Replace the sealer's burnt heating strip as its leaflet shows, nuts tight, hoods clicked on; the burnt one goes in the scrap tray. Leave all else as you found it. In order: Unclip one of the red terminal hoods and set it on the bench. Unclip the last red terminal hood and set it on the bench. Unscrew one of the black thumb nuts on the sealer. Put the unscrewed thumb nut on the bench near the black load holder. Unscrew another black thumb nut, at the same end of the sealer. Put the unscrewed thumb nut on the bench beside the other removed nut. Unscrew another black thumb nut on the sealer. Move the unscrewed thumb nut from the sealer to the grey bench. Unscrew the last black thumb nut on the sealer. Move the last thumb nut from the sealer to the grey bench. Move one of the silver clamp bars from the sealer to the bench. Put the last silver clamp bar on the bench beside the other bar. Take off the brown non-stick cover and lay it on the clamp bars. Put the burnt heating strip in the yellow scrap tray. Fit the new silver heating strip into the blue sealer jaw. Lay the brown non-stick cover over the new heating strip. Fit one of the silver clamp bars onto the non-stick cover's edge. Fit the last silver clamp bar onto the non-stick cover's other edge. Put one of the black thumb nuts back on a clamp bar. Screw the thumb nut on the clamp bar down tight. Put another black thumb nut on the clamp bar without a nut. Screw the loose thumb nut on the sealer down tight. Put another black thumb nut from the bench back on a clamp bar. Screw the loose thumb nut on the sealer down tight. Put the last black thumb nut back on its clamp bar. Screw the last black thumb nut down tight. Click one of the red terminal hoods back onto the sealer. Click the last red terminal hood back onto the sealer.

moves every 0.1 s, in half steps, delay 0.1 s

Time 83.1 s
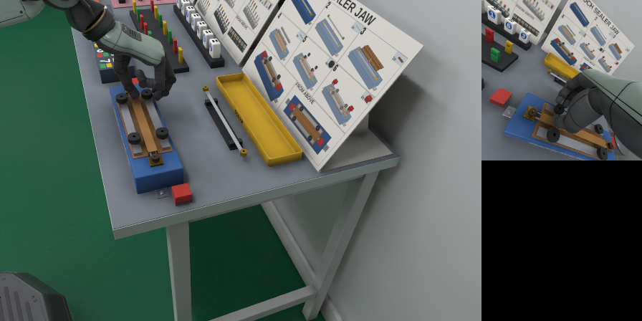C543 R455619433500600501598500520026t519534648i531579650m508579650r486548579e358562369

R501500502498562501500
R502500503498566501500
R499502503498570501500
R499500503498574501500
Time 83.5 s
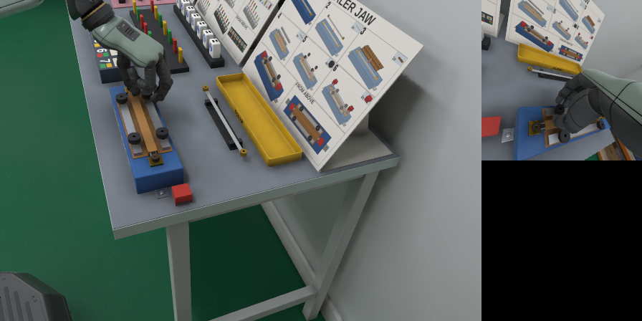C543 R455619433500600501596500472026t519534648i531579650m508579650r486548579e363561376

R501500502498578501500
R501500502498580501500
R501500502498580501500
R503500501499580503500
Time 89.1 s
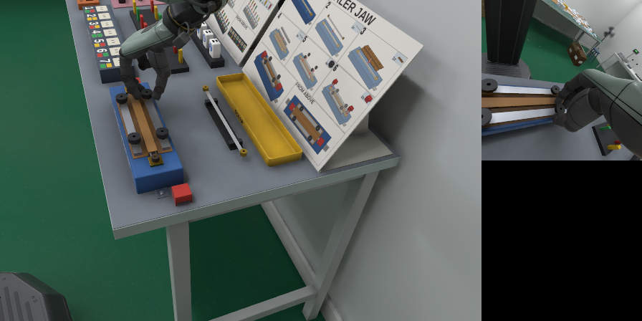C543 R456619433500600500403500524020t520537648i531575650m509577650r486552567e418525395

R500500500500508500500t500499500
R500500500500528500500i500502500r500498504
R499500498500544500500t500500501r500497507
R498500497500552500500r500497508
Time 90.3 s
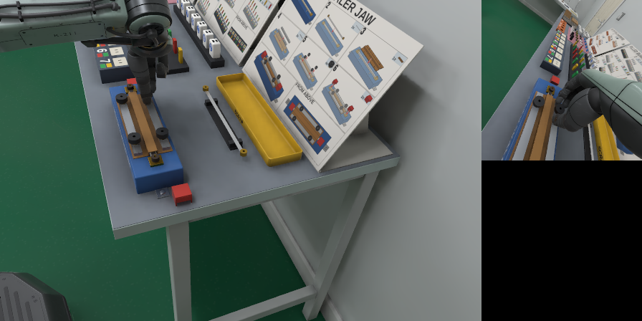C543 R456619432499600500492500600025t519534649i530579650m509579650r486549579e385555374

R498502501499572498500
R498500501499568498500
R498500501501564497500
R498502501501560497500
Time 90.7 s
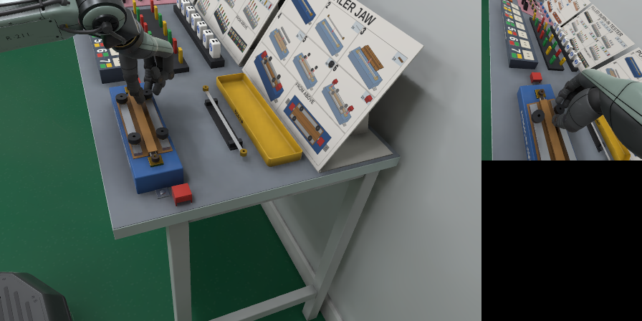C543 R455619432499600500545501589026t519533649i530578650m509579650r486549579e369561369

R498502501499556498500
R499502503499554498500
R499500503501552497500
R500502500499550498500
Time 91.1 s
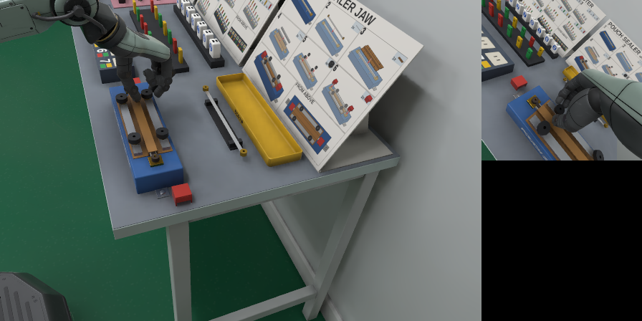C543 R455619433500600500579500562026t519533649i530578650m509579650r486549579e360562367

R500502500500548500500
R499500503500548500500
R499500503497552499500
R501500502497554499500
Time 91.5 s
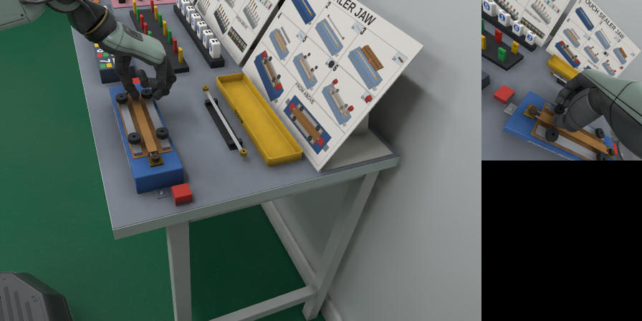C543 R455619433500600501596500527026t519533649i530578650m509579650r486549579e358563368

R501500502500558500500
R499500503500560500500
R501500502498566501500
R501502502498570501500
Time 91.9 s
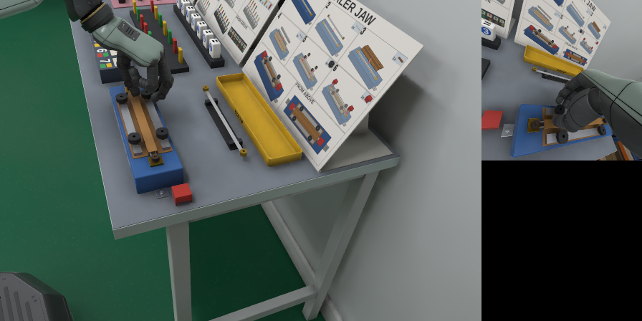C543 R455619433500600501598500482026t519533649i530578650m509579650r486549579e361562373

R502500503498574501500
R501500502498578501500
R501500502498580501500
R501500502498580501500
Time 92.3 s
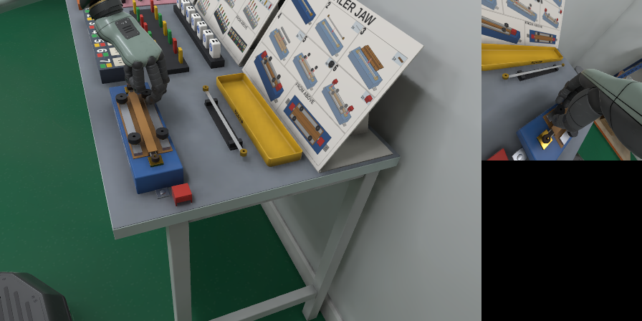C543 R455619433501600501572500430026t519533649i530578650m509579650r486549579e370557386

R501500502499580503500
R501500502499580503500t500503500i500499500m500498500
R503498501499576503500t500506500i500495500m500495500
R502498499501572504500t501507498i500497499m500497499
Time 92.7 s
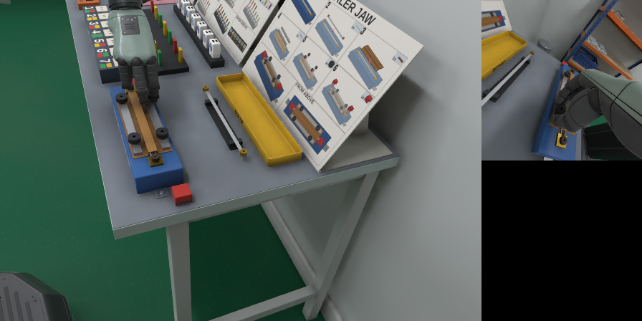C543 R456619434502600500518500402025t519534649i530578650m509578650r486549579e384547400

R500498500501554504500t502518494i499491497m499491496r500500497
R500498500499526503500t502521493i499491497m499490496
Rt502521493i499490497m499489496r500500496
Rt502521493m499490496r500500497
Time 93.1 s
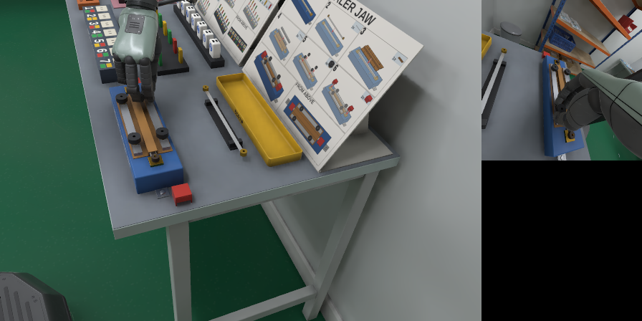C543 R456619434501600500486500401015t520540648i530573649m508576649r487549577e396537408

Rt502522492i498490497m499488495r500500497
R497498499501484502500t502525491i498489497m500487495r500500497
R497498499501454502500t502526490i498488496m500487494r500501497
R497498499500434500500t502525491r500501497
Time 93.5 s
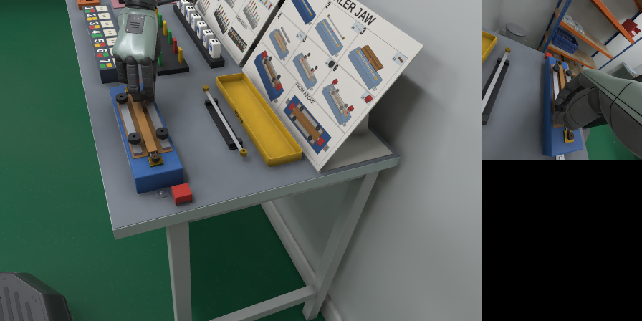C543 R456619434500600500496500400014t520541648i530572649m508575650r487549573e395538407

R496498498500424500500t501522492i498491497m500488495r500501497
R496498498500420500500t501520494i498493498m500490496r500501497
R496498498499418498500t500518494i499494498m500491496r500501497
R498498497501418497500t499516495i499494498m499492497r500501498
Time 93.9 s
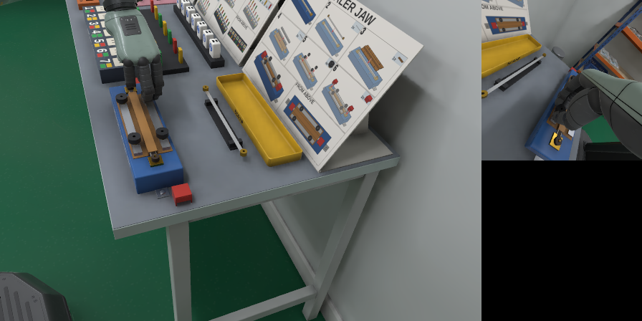C543 R455619434499600500552500414014t521540648i530573649m508575650r486550569e380551396

R498500497502420499500t499514495i499495498m500493497r500501499
R498500497500420500500t499512496i499496499m500494498
R499500496499424498500t498511497
R499498496502428499500t498513496
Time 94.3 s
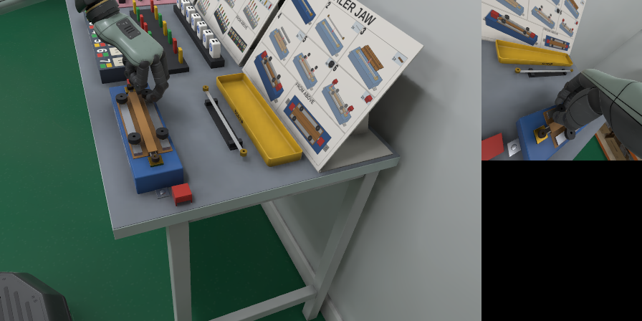C543 R455619434499600499592501460015t521540648i531573649m508575650r486551568e367559382

R499498496502432499500i499495498
R501500494502436499500
R502500496502440499500t498512496
R502498496502444499500t498513496
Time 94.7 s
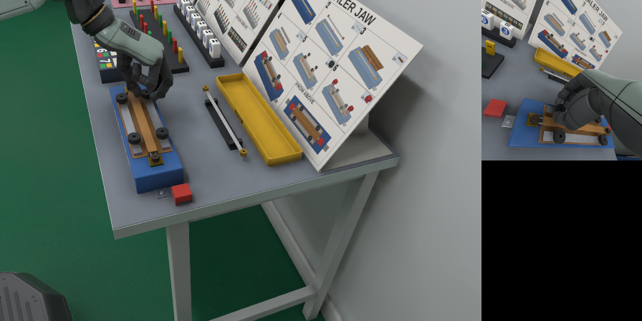C543 R455619433499600499599501510015t521539648i531573649m508575650r486551568e360562371

R502498496502446499500t498514496
R502498496502448499500t498515495i499494498m500493497
R503498498502450499500
R503498498502450499500
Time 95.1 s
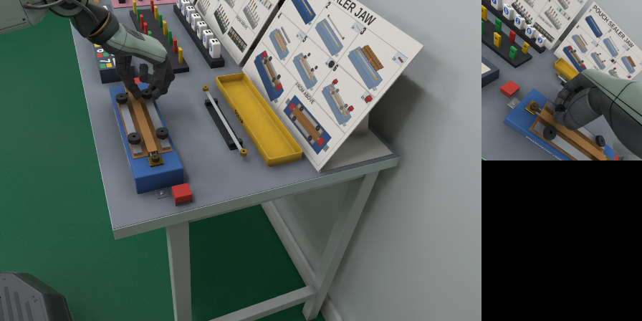C543 R455619433500600500587500549015t521540648i531573649m508575650r486551568e358563368

R503498498502448499500t498515495
R505498497500446500500
R506498498500444500500t498516495
R504498499501442502500m499492497
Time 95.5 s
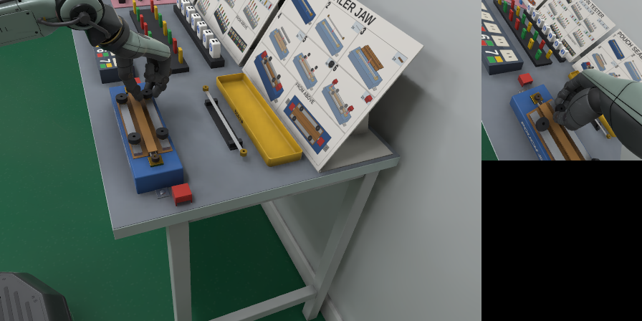C543 R455619433500600499561501579015t521540648i531573649m509575650r486551568e362562368

R504498499501438502500
R506500498500434500500
R506500498502428499500
R506498501501424502500
